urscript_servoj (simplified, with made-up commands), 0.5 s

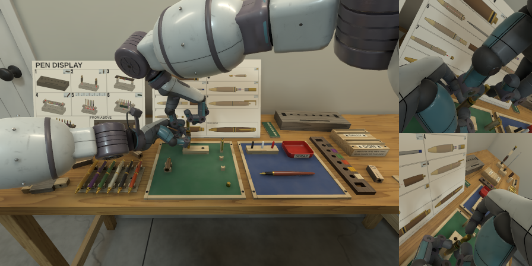R joints 149 7 -113 80 93 -106 142, 802 37 109, 0 -1 -100, 23 -97 1, 8, tips 24 38 133, 26 78 135, 9 54 91. L joints 123 53 -101 110 36 -16 131, 810 34 55, 8 -91 -40, -99 -13 10, 0, tips 25 -42 133, 28 -71 136, 9 -56 79. Torso joints 276. Base. Head 0 32. Camera 269 1 420, 84 0 -54, 0 -100 0
right: servoj([2.5939, 0.1160, -1.9678, 1.4030, 1.6307, -1.8466, 2.4807])
right: rq_move(238)
right: set_thumb([0.024, 0.038, 0.133])
right: set_index([0.026, 0.078, 0.135])
right: set_middle([0.009, 0.054, 0.091])
left: servoj([2.1515, 0.9292, -1.7624, 1.9188, 0.6288, -0.2776, 2.2883])
left: rq_move(254)
left: set_thumb([0.025, -0.042, 0.133])
left: set_index([0.028, -0.071, 0.136])
left: set_middle([0.009, -0.056, 0.079])
set_torso([0.276])
set_base([0.000, 0.000, 0.0000])
set_head([0.0035, 0.5643])

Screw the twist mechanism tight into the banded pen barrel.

right: servoj([2.6402, 0.3672, -1.9527, 1.7490, 1.2751, -1.3293, 1.6892])
right: set_index([0.027, 0.078, 0.135])
right: set_middle([0.009, 0.054, 0.092])
left: servoj([2.1587, 0.9306, -1.7689, 1.9216, 0.6366, -0.2798, 2.2867])
left: rq_move(255)
left: set_thumb([0.030, -0.060, 0.126])
left: set_index([0.032, -0.051, 0.121])
left: set_middle([0.009, -0.056, 0.080])
set_base([0.000, 0.000, -0.0001])
set_head([0.0031, 0.5654])
